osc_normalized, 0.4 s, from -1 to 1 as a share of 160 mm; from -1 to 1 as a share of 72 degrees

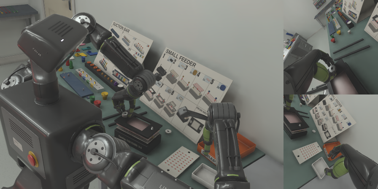R 382 -328 963, 1 1 -100, 90 43 1, 40, tips 15 19 124, 23 74 125, 6 74 125, -10 40 66, -21 40 59. L 386 52 912, 1 1 -100, -1 -100 -1, 21, tips 15 -27 124, 23 -62 124, 6 -63 125, -10 -43 56, -22 -42 51. Base. Camera -315 -624 1563, 66 56 -50, 67 -74 5

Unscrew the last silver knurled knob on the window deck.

[0.000, 0.000, 0.000, 0.000, 0.000, 0.000, 0.16, 0.000, 0.000, 0.000, 0.000, 0.000, 0.000, 0.000, 0.000, 0.000, 0.000, 0.000, 0.000, 0.000, 0.000, 0.000, 0.004, -0.002, -0.003, -0.002, 0.006, -0.570, 0.34, -0.004, 0.061, 0.011, 0.007, -0.036, 0.002, 0.000, -0.044, 0.006, 0.000, 0.000, 0.000, 0.000, 0.000, 0.000, 0.000, 0.000, 0.000]
